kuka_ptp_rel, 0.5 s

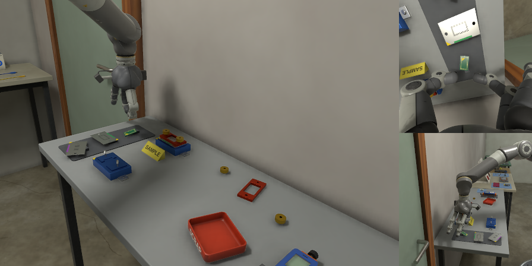R joints -37 67 15 53 -37 73 -58, 588 508 77, 0 0 -100, 1 100 0, 29, tips 0 -27 157, 30 124 157, 0 25 160, -30 124 157. Torso joints 867. Camera 375 -474 457, 41 82 -41, 90 -43 4

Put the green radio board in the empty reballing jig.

PTP_REL {A1 0.08, A2 0.99, A3 -0.01, A4 0.23, A5 0.18, A6 -1.47, A7 0.38}
GRIP(31.1)
